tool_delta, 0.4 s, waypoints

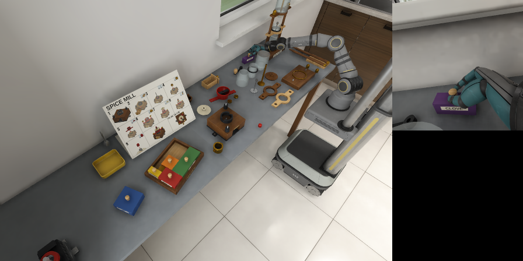R 370 947 1433, -74 61 -28, -35 0 94, 5, tips 13 26 105, 13 52 106, 6 36 55. Base. Camera 1856, -1 79 62, 100 1 0

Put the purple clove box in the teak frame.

R571480458501499500495t501508498i501493497m500501499
